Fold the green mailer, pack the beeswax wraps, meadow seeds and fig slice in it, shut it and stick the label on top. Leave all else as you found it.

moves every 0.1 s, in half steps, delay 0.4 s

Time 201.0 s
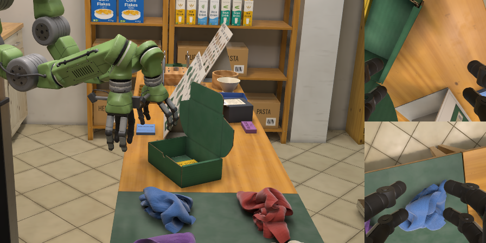C519 R463639602500600500515500599042t519471647i518529646m482529646r482471647e394599630 L485659706512598516413503549095t518556647i518444647m482445647r482555647e411620725

L469506611488462504500
L467506609488464504500
L469504608490464503500
L476504581493472503500
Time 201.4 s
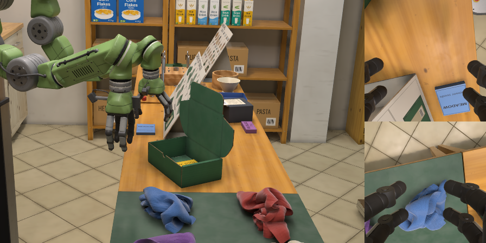C519 R463639602500600500515500599042t519471647i518529646m482529646r482471647e394599630 L478660731504600508402502520095t518556647i518444647m482445647r482555647e403622736

L487502541
hold
hold
hold
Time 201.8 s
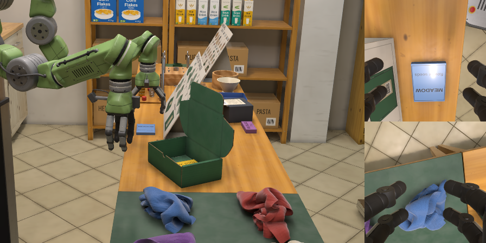C519 R463639602500600500515500599042t519471647i518529646m482529646r482471647e394599630 L472661752500600500400500496095t518556647i518444647m482445647r482555647e400623740

hold
L497498500
L499498498
L499500498
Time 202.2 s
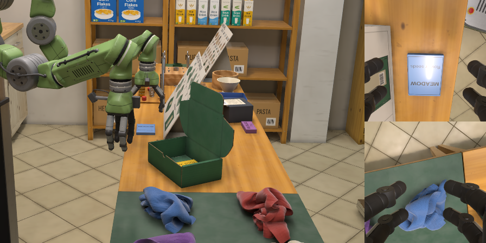C519 R463639602500600500515500599042t519471647i518529646m482529646r482471647e394599630 L472661753500600500400500495095t518556647i518444647m482445647r482555647e400623740

hold
hold
L498502504
L498526523
L498552542
